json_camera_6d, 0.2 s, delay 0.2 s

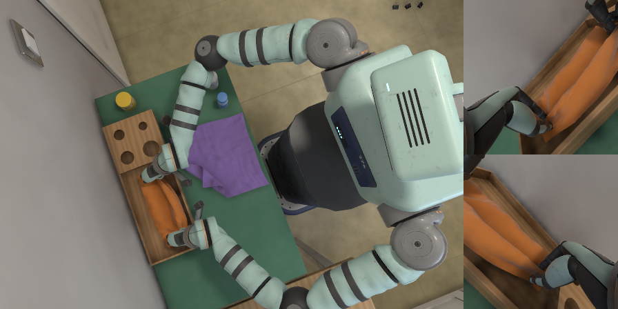R -238 70 1142, 0 11 99, -93 36 -4, 0, tips 13 30 105, 14 43 105, 6 37 59. L -160 248 1123, -1 11 99, 94 -35 5, 0, tips 12 -29 105, 14 -42 105, 6 -36 60. Base. Camera 1165, 0 -11 -99
{"right": {"position": [-0.238, 0.070, 1.142], "rotation": [0.358, 0.928, -0.100, -0.934, 0.356, -0.038], "gripper": 0.000, "thumb": [0.013, 0.030, 0.105], "index": [0.014, 0.043, 0.105], "middle": [0.006, 0.037, 0.059]}, "left": {"position": [-0.160, 0.248, 1.123], "rotation": [-0.350, -0.931, 0.105, 0.937, -0.347, 0.046], "gripper": 0.000, "thumb": [0.012, -0.029, 0.105], "index": [0.014, -0.042, 0.105], "middle": [0.006, -0.036, 0.060]}, "base": [0.000, 0.000, 0.000]}

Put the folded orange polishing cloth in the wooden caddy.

{"right": {"position": [-0.237, 0.067, 1.123], "rotation": [0.358, 0.928, -0.100, -0.934, 0.356, -0.040], "gripper": 0.000, "thumb": [0.014, 0.048, 0.099], "index": [0.017, 0.027, 0.099], "middle": [0.006, 0.037, 0.055]}, "left": {"position": [-0.158, 0.246, 1.105], "rotation": [-0.350, -0.931, 0.106, 0.937, -0.347, 0.048], "gripper": 0.001, "thumb": [0.014, -0.046, 0.099], "index": [0.017, -0.028, 0.099], "middle": [0.006, -0.036, 0.056]}, "base": [0.000, 0.000, 0.000]}
